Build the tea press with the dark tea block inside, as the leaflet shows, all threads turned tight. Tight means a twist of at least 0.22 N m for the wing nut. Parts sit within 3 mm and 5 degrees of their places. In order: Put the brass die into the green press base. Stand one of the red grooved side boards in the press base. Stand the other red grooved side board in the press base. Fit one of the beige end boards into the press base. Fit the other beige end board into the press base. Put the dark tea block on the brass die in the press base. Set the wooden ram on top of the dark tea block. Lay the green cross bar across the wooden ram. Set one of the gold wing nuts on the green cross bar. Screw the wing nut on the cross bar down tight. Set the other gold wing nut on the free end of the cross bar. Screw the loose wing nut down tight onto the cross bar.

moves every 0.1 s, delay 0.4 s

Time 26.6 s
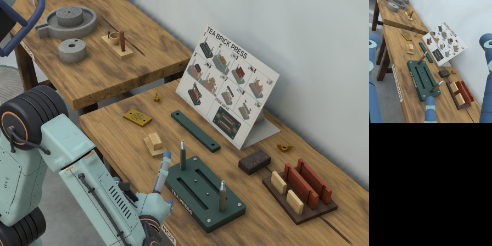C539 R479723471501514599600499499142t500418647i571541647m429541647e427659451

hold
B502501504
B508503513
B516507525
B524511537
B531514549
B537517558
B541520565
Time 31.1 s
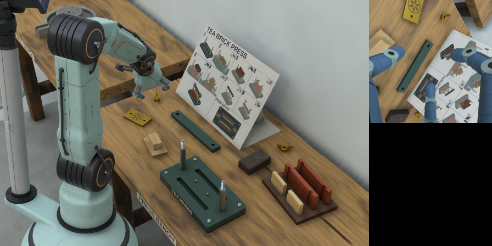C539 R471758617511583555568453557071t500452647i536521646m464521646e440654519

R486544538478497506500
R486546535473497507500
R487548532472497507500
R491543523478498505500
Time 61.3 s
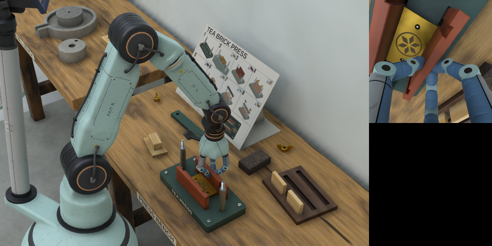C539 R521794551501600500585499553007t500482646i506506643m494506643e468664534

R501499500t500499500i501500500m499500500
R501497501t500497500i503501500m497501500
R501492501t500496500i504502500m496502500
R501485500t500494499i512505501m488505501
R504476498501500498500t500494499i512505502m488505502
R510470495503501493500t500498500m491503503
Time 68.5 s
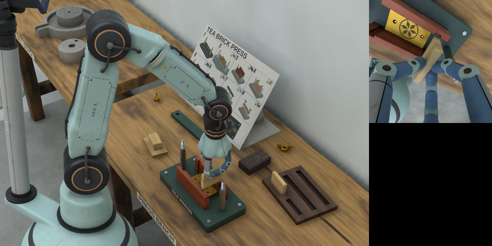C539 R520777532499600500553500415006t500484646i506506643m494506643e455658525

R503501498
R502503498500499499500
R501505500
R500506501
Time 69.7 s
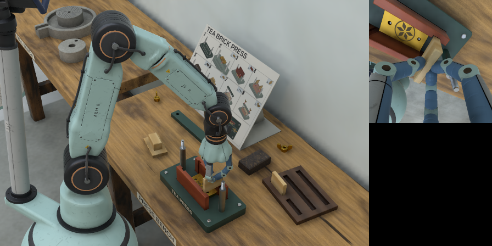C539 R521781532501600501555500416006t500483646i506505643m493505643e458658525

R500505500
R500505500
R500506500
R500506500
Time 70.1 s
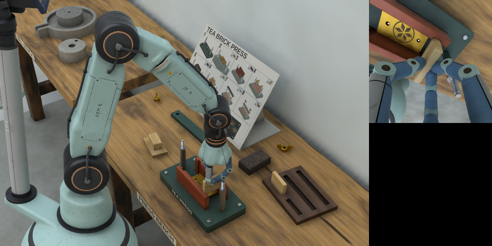C539 R521783532501600501555500416006t500483645i506505643m493505643e460659526

R500505500
R500505500
R500505500
R500505500
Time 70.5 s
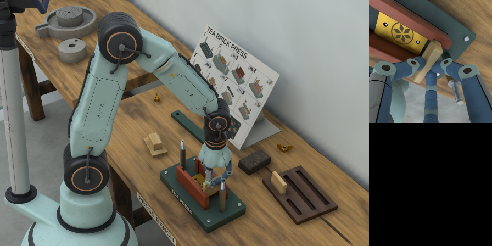C539 R521786532501600501555500416006t500483645i506505643m493505643e462660526

R500506500t500527483m504483493
R500506500
R500505500
R500505500
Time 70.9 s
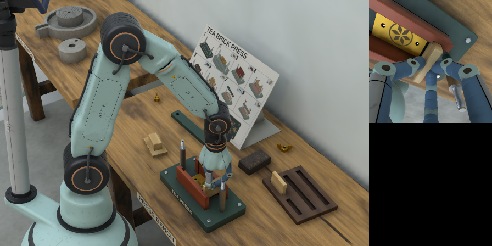C539 R521788532501600501555500416006t500483645i506505643m493505643e463660526

R500505500501500500500
R500505500
R501505500
R501505500
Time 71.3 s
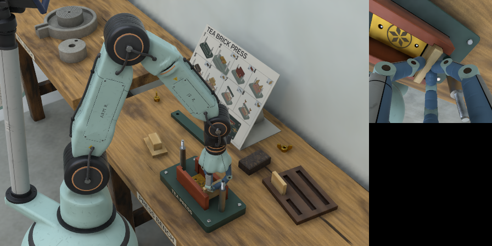C539 R521791532501600501555500416006t500484645i506505643m493505643e465661527

R500505500
R500503500
hold
hold
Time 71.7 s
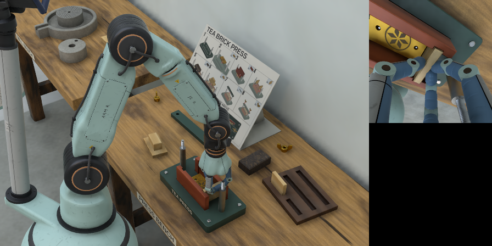C539 R521793532501600501555501416006t500484646i506505643m493505643e467662527

Rt500515493i496493497m504494497
R500500500t500499500i499500500m501500500
R501499500t500498500i502501500m498501500
R501498499t500496500i504501500m496501500
R500496499t500490500i513506501m488506501
R500495500t500476500i526513503m476513503
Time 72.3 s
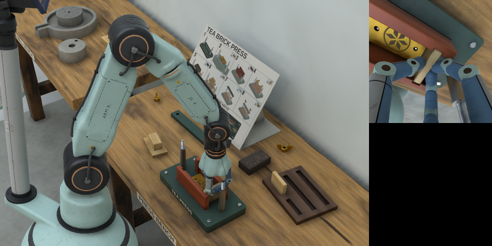C539 R521794532501600501555501416007t500483646i506506643m493506643e468662527

R500493500t500468500i533518503m468517503
R500490500t500470500i534519501m467518502
R501488500t500482500i533517500m476513501
R500489500i519509499
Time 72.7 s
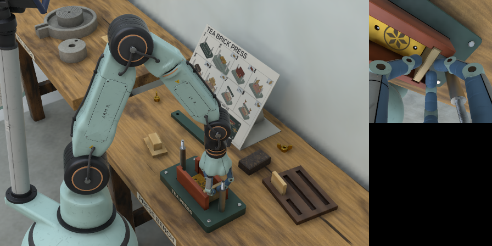C539 R521792532501600501555501416034t500469646i518512645m482512645e467662527

R500493500i505502499m495502499
Ri498499500
hold
R500500500
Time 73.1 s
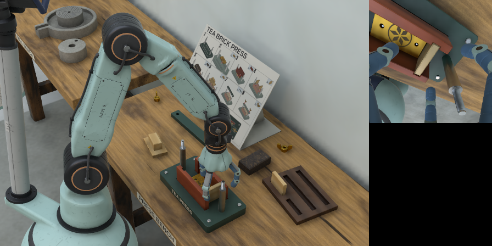C539 R522787532501600501555501416104t500440647i554532646m450530647e463660526

Ri499499500
R500499500
R500495501e500495500
R501488501e500487500
R501480501e500481499
R501474501e497477499
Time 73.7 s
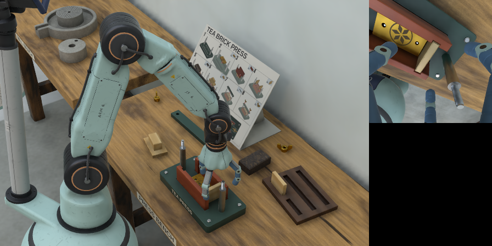C539 R521787532501600501555501416104t500440647i552531646m448530646e462660526

R501475501e499477499
R500478501e501477499
R500482501e504478499
R500482501e504477499
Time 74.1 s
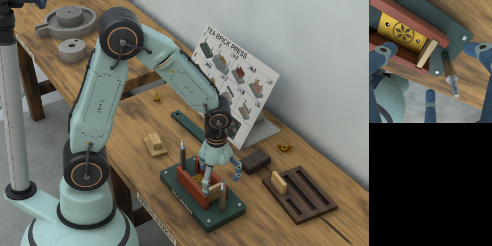C539 R522779532501600502555501416104t500440647i552530646m448530646e461652526

R500483500500500500500e505477499
R500485499e508478499
R499492498e510483499
R498500498
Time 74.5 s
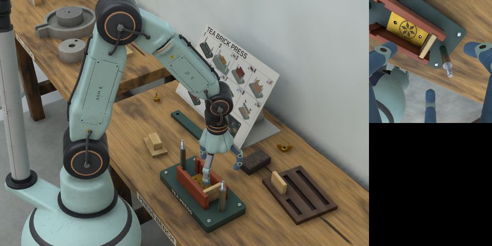C539 R522770532501600502555501416104t500440647i552530646m448530646e462642525

R498502498499500500500
hold
hold
hold
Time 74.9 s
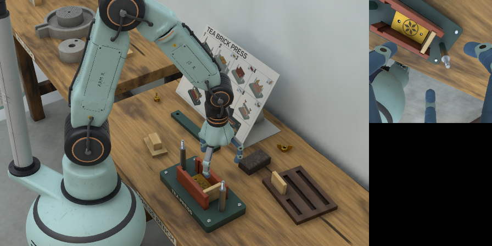C539 R522764532501600502555501416104t500440647i552530646m448530646e466635525

R503493502500498500500t500512500i489494500m511494500
R505486502500496498500
R514482504501493492500i489494500m511494500
R526484509502489486500t500504500i489494500m510494500
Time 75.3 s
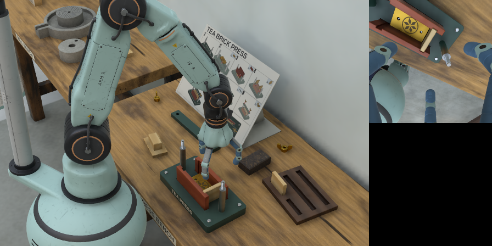C539 R521765531501600501555500416104t500440647i552530646m448530646e465636525

R539495514501480479500t500503500i490494500m510494500
R550507518500471474500t500510500i490494500m510494500
R553515518495464479500t500512500i490494500m510494500
R552520516488459487500t500512500i490494500m510494500
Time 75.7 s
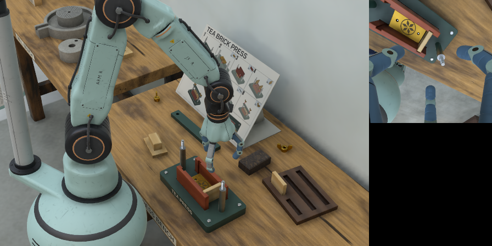C539 R526759533509600502561496421079t500451647i541524646m459523646e460634524

R550524516485457493500t500512500i491495500m509495500
R549527516485458498500t500512500i496498500m504498500
R546533515486462510500t500506500i497498500m503498500
R542539514486468521500t500503499i497498499m504498499
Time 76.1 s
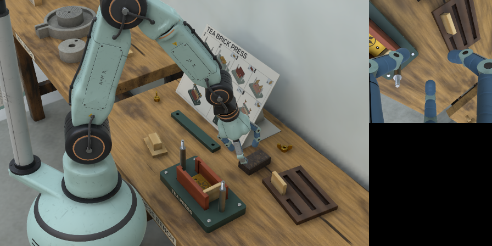C539 R548762540536593508585470457053t500462647i528517646m471516647e473639527

R531538509489478522500t500508496i488493495m513493495
R519535505493486517500t500504499i496498499m504498499
R509526502497492510500t500507498i493496497m507496497
R503518501499496504500t500496502i506503503m493504503
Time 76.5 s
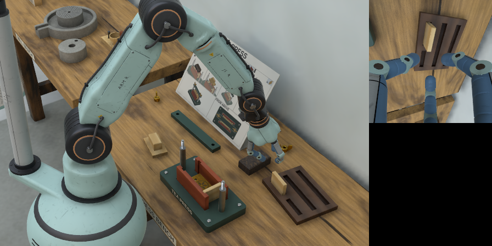C539 R568776546523597507595476520035t500474647i522513646m478513647e498656532

R501509500500498501500
hold
hold
Rm499500500
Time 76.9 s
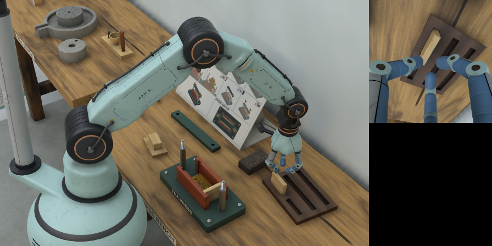C539 R575789548500600500592500540019t500481644i515509644m486508644e511671535

R500500501
R499505502
R497511503500500499500
R498514503
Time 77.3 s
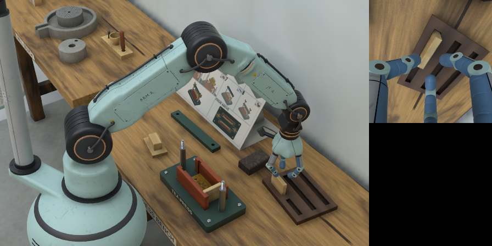C539 R575791548500600500591500541033t500475646i521512647m479512647e511672535

R499515501
R500512500
R500507500
R500504500
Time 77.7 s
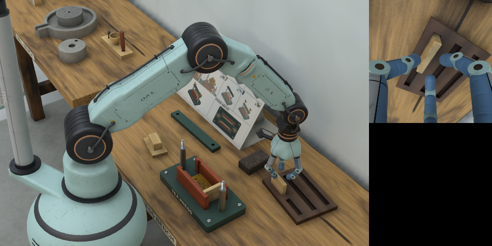C539 R575795549500600500591500541033t500475646i521512647m479512647e512673536

hold
hold
hold
Rt500511500i489494500m511494500
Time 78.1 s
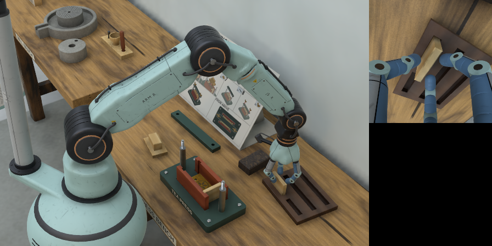C539 R575799549500600500591500541033t500475646i521512647m479512647e513676536

hold
Ri493496500m508496500
Rt500506497i492495495m508495495
Rt500514491i483489487m517489487
Rt500522486i475484479m524484480
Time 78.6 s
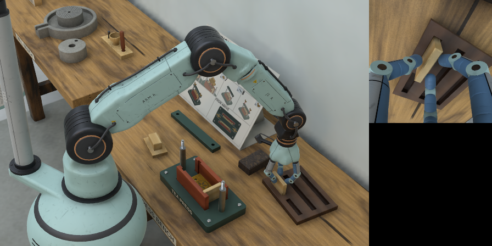C539 R575799549500600500591499541018t500483647i514508647m485509647e513676536

Rt500522487i481485485m518485485
Rt500523487i484485488m515485488
Ri485484488
Ri486484487m514484487
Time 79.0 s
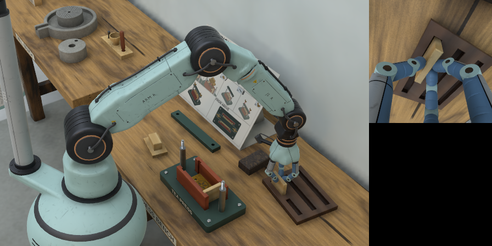C539 R575799549500600500591500541006t500484646i506507643m494507643e513676536

hold
R500496500t500522488i481486484m519486484
R500489500
R499478500500498498500
R496467500501494495500
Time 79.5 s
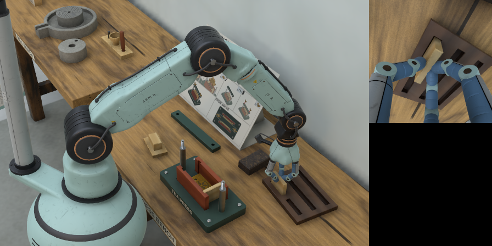C539 R575799549500600500591499541006t500484646i505506643m494506643e513676536

R484460502502487489500
R469456503503479481500
R455460505501470479500
R446469506497462482500
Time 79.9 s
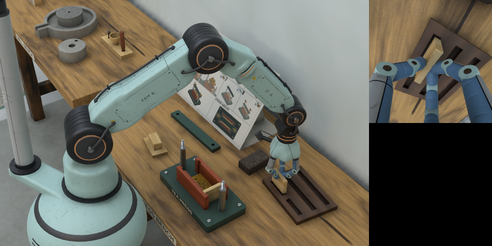C539 R574792549503600500590497543006t500485646i505507643m494507643e508669535

R445481506492458489500
R447490505489456495500
R447495506487455499500
R445498507486455502500
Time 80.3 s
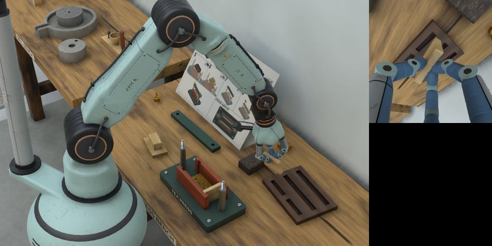C539 R560774552529595508564475573006t500485646i505507643m494507643e484646533

R443500507487458508500
R441503507487463515500
R447506507488472517500
R457511505490482515500
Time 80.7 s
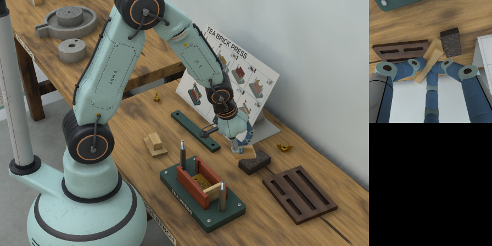C539 R536769555530595511502487599006t500485646i505507643m494507643e468638532

R469514504494489510500
R483515502497493505500
R493511501
R498505500500499501500
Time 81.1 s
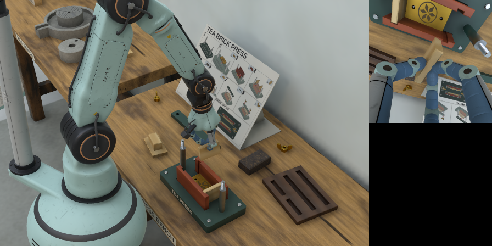C539 R511771558507600504455500589006t500485646i505507643m494507643e464637534

R500501500
hold
hold
R499500499
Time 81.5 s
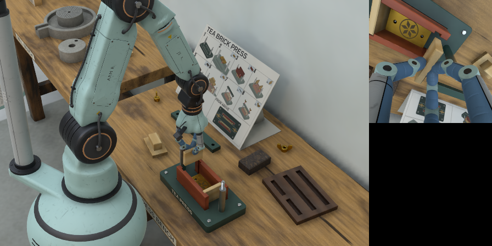C539 R504777559500600500447501585006t500485646i505507643m494507643e467639537

R498501498499499498500
R497502498498499497500
R498504499
R500505500
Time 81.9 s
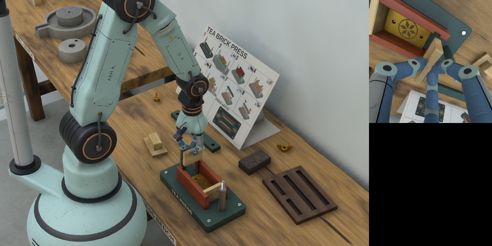C539 R504777559500600500447500585006t500485646i505507643m494507643e467639537

R500506500
R500505500
R500505500
R500505500
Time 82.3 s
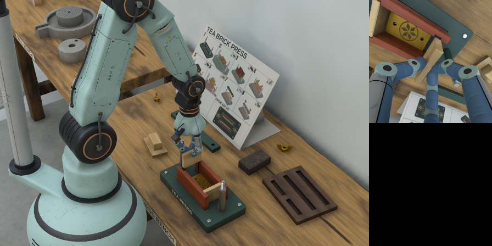C539 R504778558503600498446503584006t500485646i505507643m494507643e467639538

R500505500
R500505500
R500505500
R500506500
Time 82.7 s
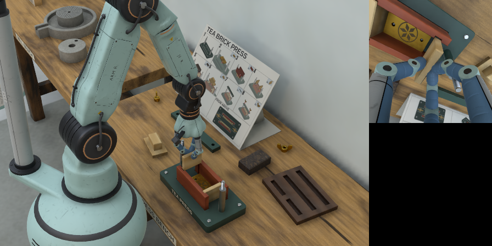C539 R504781558503600498446503584006t500485646i505507643m494507643e469640540

R500506500
R500505500
R500505500
R500505500
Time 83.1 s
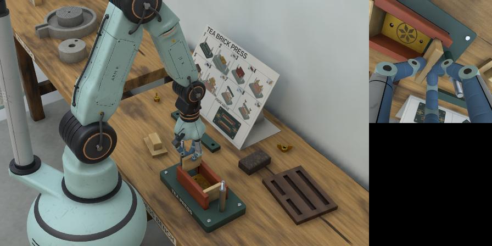C539 R504783558503600498446503584006t500485646i505507643m494507643e471641541

R500505500
R500505500
R500505500
R500505501
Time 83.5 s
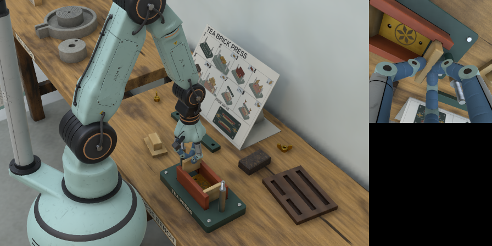C539 R504786558503600498446503584006t500485646i505507643m494507643e473643542

R500506501
R500506500
R500505500
R500505500
